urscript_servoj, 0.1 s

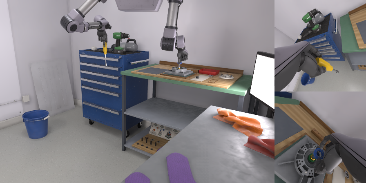R joints -12 -5 105 -15 -58 17, 414 -275 950, 0 0 -100, 96 -27 0, 19, tips 15 23 108, 23 69 109, 5 44 69, -12 41 61, -27 38 56. L joints -36 40 139 7 -67 44, 321 361 1088, 0 0 -100, -98 -17 0, 20, tips 16 -28 124, 22 -63 125, 5 -62 125, -12 -43 56, -28 -40 50. Torso joints 663. Base. Camera -1446 -301 1243, 94 20 -29, 21 -98 1
servoj([-0.2011, -0.0807, 1.8393, -0.2559, -1.0131, 0.2991]) # right
rq_move(206) # right
set_thumb([0.015, 0.023, 0.108]) # right
set_index([0.023, 0.069, 0.109]) # right
set_middle([0.005, 0.044, 0.069]) # right
set_ring([-0.012, 0.041, 0.061]) # right
set_little([-0.027, 0.038, 0.056]) # right
servoj([-0.6210, 0.7047, 2.4307, 0.1284, -1.1706, 0.7605]) # left
rq_move(201) # left
set_thumb([0.016, -0.028, 0.124]) # left
set_index([0.022, -0.063, 0.125]) # left
set_middle([0.005, -0.062, 0.125]) # left
set_ring([-0.012, -0.043, 0.056]) # left
set_little([-0.028, -0.040, 0.050]) # left
set_torso([0.663])
set_base([0.000, 0.000, 0.0000])

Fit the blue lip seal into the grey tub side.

servoj([-0.2016, -0.0791, 1.8227, -0.2575, -0.9960, 0.3052]) # right
rq_move(214) # right
set_thumb([0.016, 0.026, 0.108]) # right
set_index([0.023, 0.068, 0.109]) # right
set_ring([-0.012, 0.040, 0.062]) # right
servoj([-0.6208, 0.7056, 2.4313, 0.1287, -1.1711, 0.7613]) # left
rq_move(240) # left
set_thumb([0.022, -0.066, 0.107]) # left
set_index([0.020, -0.041, 0.116]) # left
set_middle([0.005, -0.046, 0.117]) # left
set_base([0.000, 0.000, 0.0002])
